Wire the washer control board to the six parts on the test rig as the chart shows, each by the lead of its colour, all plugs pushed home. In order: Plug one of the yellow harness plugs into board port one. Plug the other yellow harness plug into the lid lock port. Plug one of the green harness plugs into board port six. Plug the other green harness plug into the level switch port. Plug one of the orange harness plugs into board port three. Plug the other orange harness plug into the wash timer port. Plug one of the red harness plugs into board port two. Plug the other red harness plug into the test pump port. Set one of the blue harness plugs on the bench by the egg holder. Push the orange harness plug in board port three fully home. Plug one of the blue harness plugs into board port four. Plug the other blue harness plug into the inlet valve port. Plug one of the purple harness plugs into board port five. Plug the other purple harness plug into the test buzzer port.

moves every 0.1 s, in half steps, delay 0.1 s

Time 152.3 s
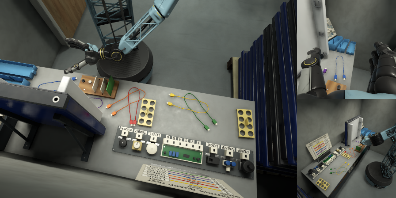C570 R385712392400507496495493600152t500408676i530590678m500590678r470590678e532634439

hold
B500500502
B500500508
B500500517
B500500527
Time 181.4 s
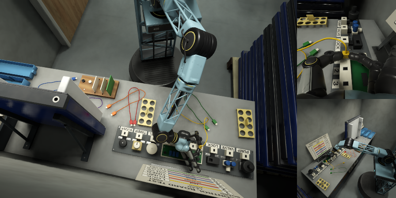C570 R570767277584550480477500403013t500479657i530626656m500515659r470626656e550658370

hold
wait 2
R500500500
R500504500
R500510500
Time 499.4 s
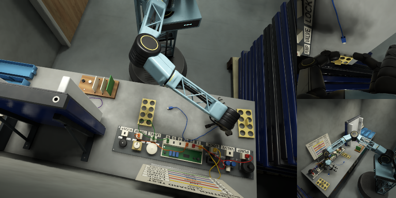C570 R605761314530593521466490593034t500470658i530623659m500528660r470625657e494667365

R506572501510484483500e503592490
R502552500507492491500e502562496
R500534500504496496500e504536498
R500516500e502514500
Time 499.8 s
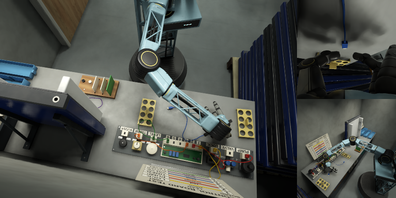C570 R607774314538587532452489587034t500470658i530623659m500528660r470625657e495686362

Re502500500
R500502500
hold
hold
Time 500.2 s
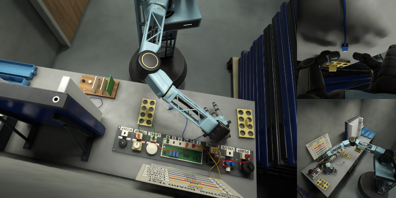C570 R607777314538586534451488587034t500470658i530623659m500528660r470625657e495688362

hold
R500504500
R502510500
R502514500
R502514500
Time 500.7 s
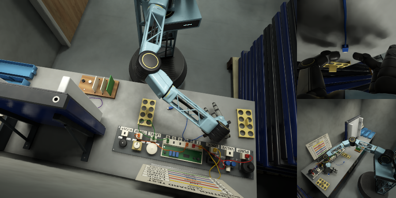C570 R608779314538586534452488587034t500470658i530623659m500528660r470625657e496688362

R500512500
R500512500
R500512500
R502512500
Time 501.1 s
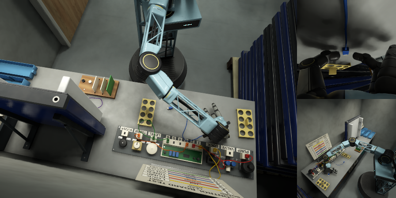C570 R608781314538586534452488587034t500470658i530623659m500528660r470625657e496690362

R502510500
R500510500
R500512500
R500512500
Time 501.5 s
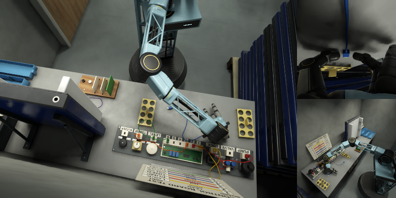C570 R608784314538586534452488587034t500470658i530623659m500528660r470625657e497691362

R500512500
R500500502t500500501
hold
hold
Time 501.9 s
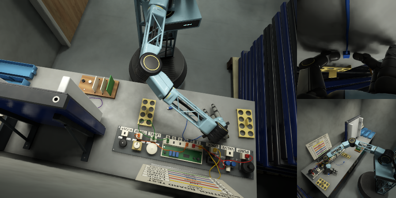C570 R608784314538586533452488587034t500471657i530623659m500528660r470625657e497692362

R500500500
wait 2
Rt500502501i500502498m500497500
Rt500505500m500495500
Rm500495500
